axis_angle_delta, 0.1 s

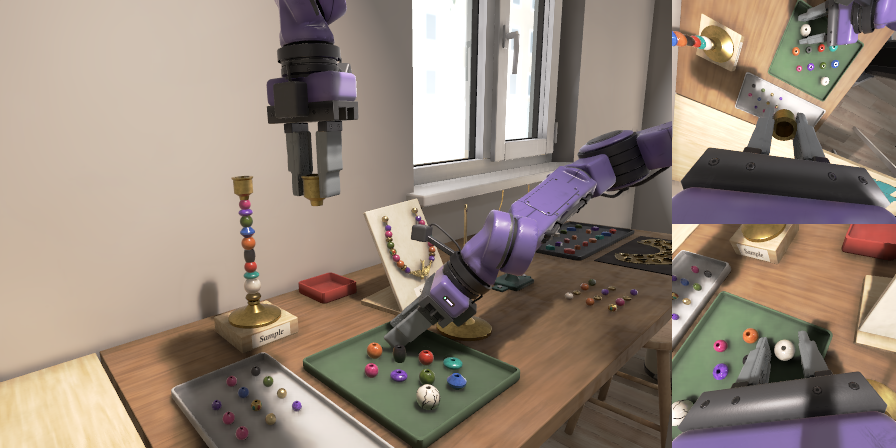R 538 114 24, 65 29 -71, 41 -91 0, 41. L 550 263 268, 0 0 -100, -99 -12 0, 30. Base. Camera 192 621 332, 66 -72 -22, -74 -67 -5

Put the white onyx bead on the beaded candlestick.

right position: 0.0 0.0 0.0; rotation: -0.34 0.57 -0.75 0.1; gripper: 2.3
left position: 0.0 0.0 0.0; gripper: 0.0
base: 0.0 0.0 0.0
